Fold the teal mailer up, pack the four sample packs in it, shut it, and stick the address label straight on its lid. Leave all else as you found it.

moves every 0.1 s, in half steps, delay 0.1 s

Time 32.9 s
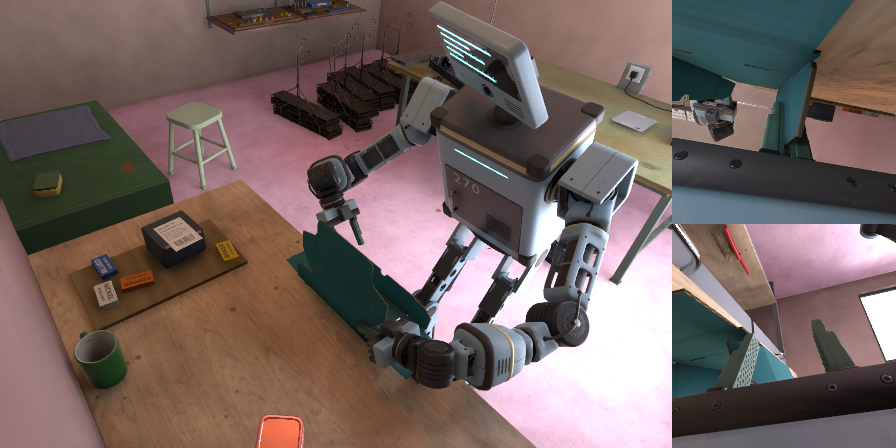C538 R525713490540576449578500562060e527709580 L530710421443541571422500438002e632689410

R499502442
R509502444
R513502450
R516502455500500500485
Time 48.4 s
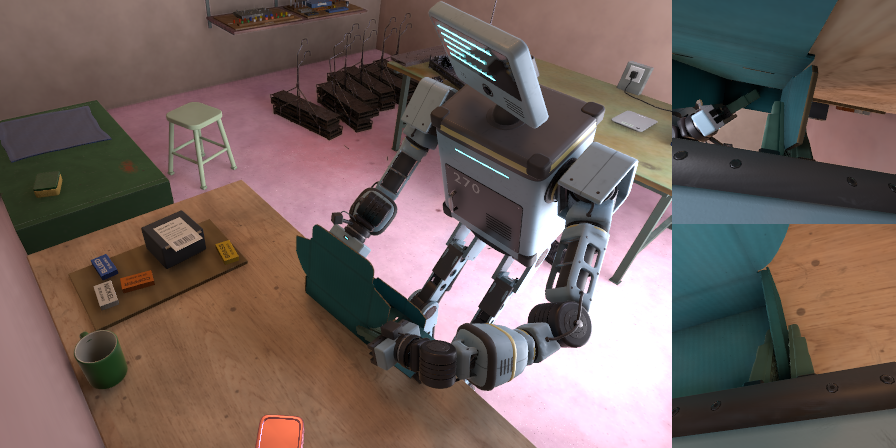C538 R506710462443565450435502576012e549721551 L529711420440541568424499435003e633690410

R486554493
R486556493
R484556492502510505500
hold
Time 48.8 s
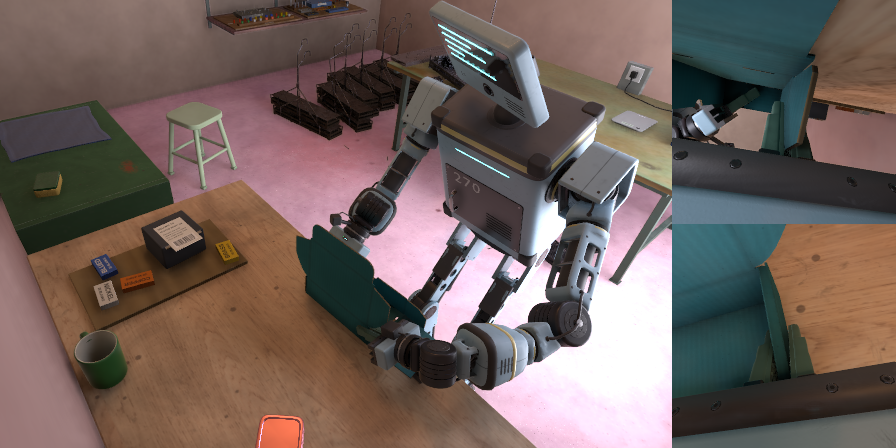C538 R506711462444567451435502576012e549721550 L529711420440541568425499434003e633690410

hold
hold
R484552490
R484552490499510508490
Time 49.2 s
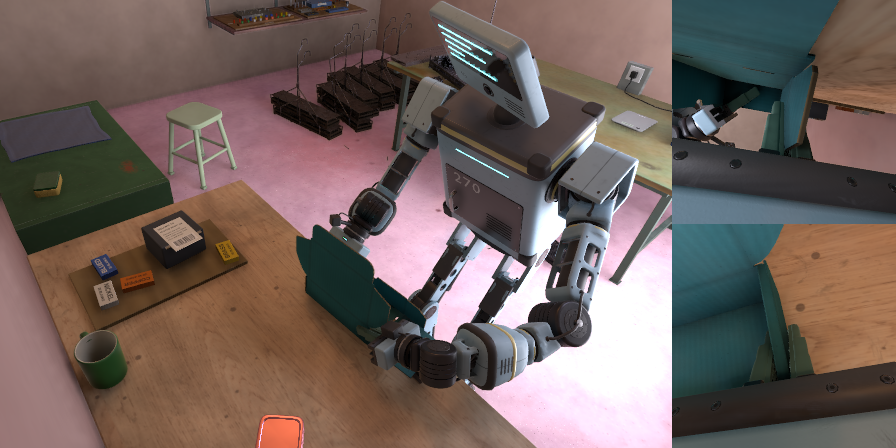C538 R506712462445567451435502576012e549721550 L529711420440541568425499434003e633690410

hold
R484550490
R484546492
R482536492501512509510
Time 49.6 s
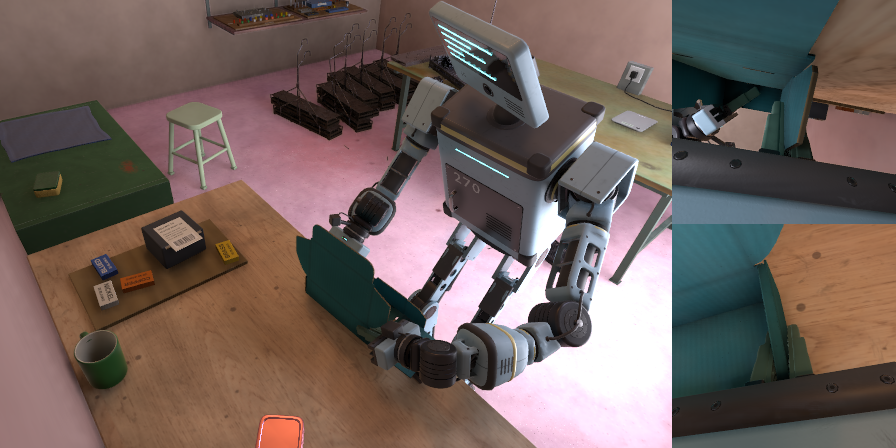C538 R506712462445567450435503576010e549721550 L529711420440541568425499434003e633690410

R482524492501512509508
R482512490501510509500
R483500488
R485496488499510508494
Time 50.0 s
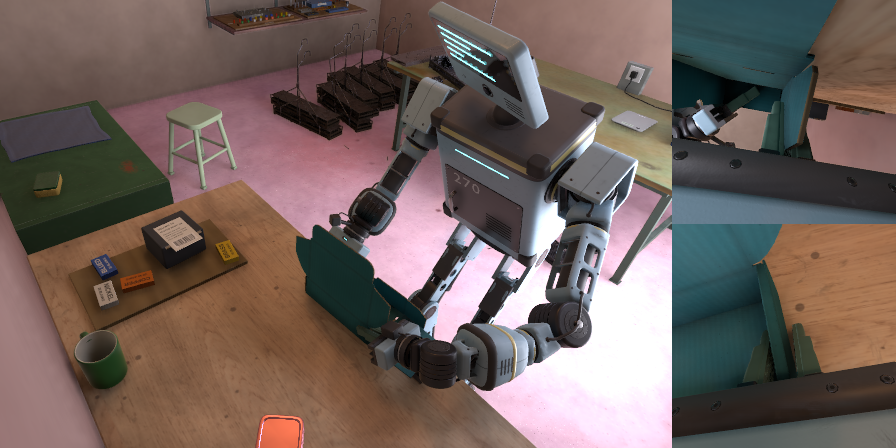C538 R505711462444567452435502576020e549721550 L529711420440541568425499434003e633690410

R492496493
R492504497501508503485
hold
hold
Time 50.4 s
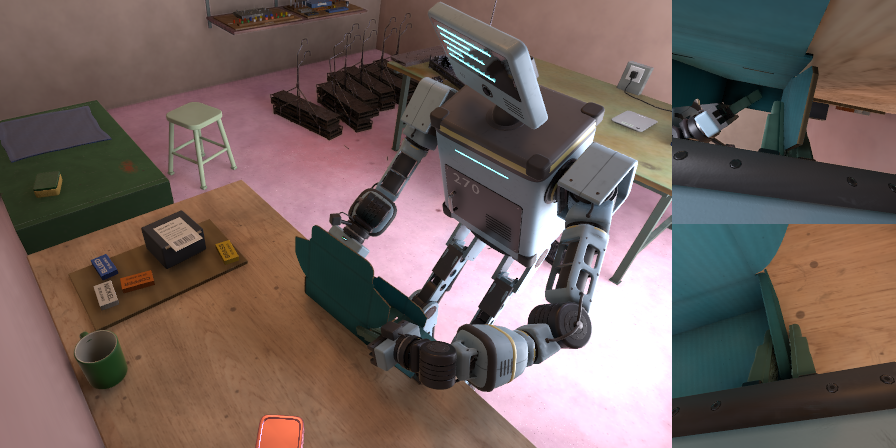C538 R505710461443566451436502577011e549721549 L529711420440541569424499435003e633690410

hold
hold
hold
hold
hold
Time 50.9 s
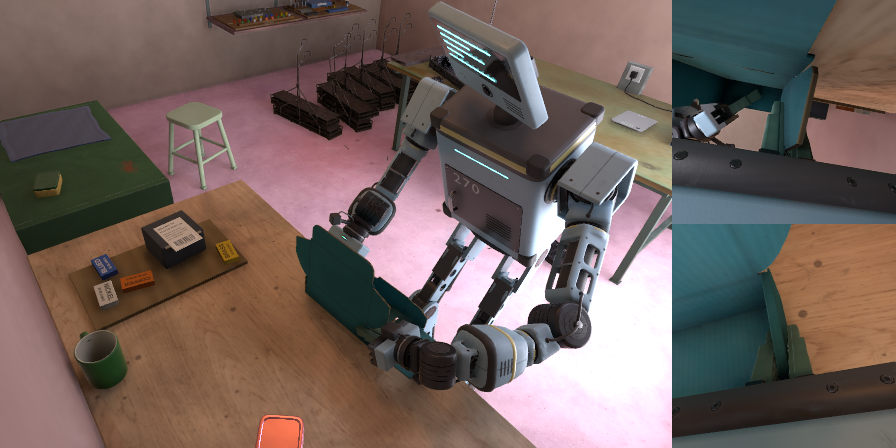C538 R505710461444566450435502576010e548721550 L529711420440541569424499435003e633690410

R488506498503512503508
R488508498
R490514499
R492520497503508503508
R492532499
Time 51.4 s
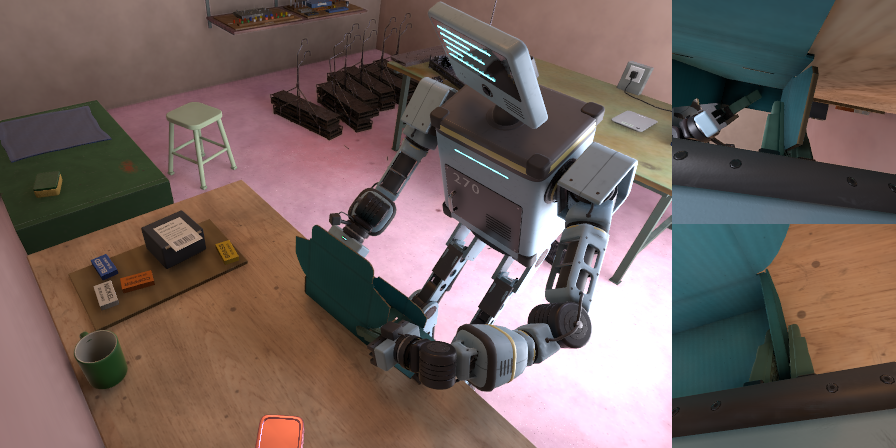C538 R505710461443566451436502577012e549721549 L529711420440541569424499435003e633690410

R494544498
R494552500
R494558500
R492558499501506504508
